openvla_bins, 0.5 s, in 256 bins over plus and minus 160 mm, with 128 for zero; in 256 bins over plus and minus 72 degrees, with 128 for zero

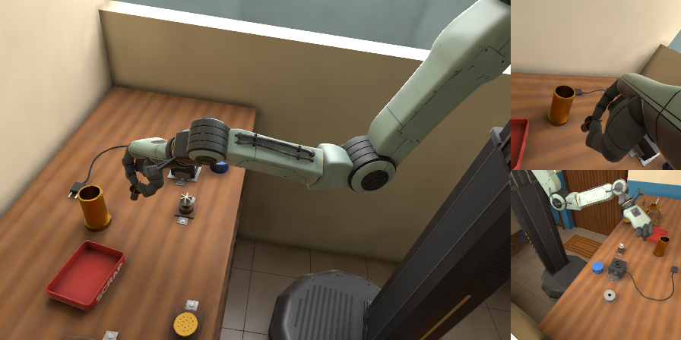R -269 38 790, -40 73 56, -64 -66 39, 0, tips 23 43 129, 26 65 131, 8 54 76, -13 51 67. Camera 704, 11 -73 -67

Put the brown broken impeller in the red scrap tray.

89 192 60 117 122 148 0 128 128 128 128 128 128 128 128 128 128 128 128
